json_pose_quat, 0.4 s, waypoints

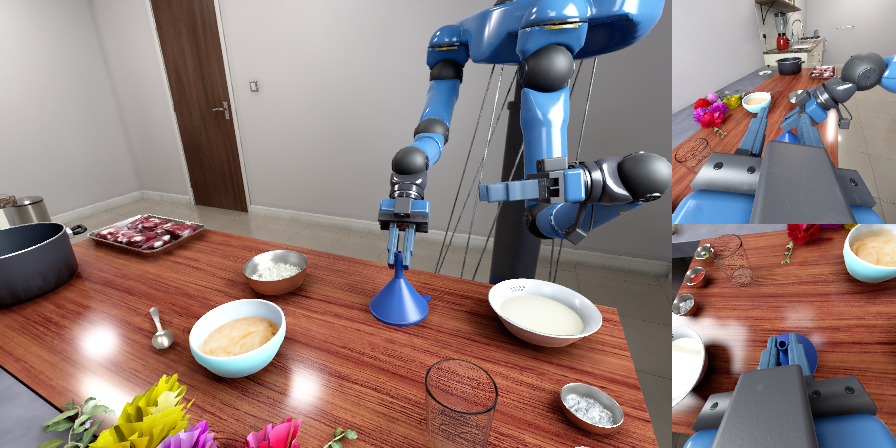R 575 434 106, 42 62 -66, 83 -55 0, 17. L 436 493 236, 91 -41 -9, -42 -87 -27, 44. Camera 835 966 422, -24 -90 -37, -96 28 -6
{"right": {"position": [0.575, 0.434, 0.106], "rotation": [0.193, -0.802, -0.433, -0.363], "gripper": 0.017}, "left": {"position": [0.436, 0.493, 0.236], "rotation": [0.049, 0.695, -0.253, 0.671], "gripper": 0.044}}

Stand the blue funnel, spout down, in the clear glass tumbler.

{"right": {"position": [0.575, 0.434, 0.126], "rotation": [0.199, -0.807, -0.426, -0.358], "gripper": 0.011}}
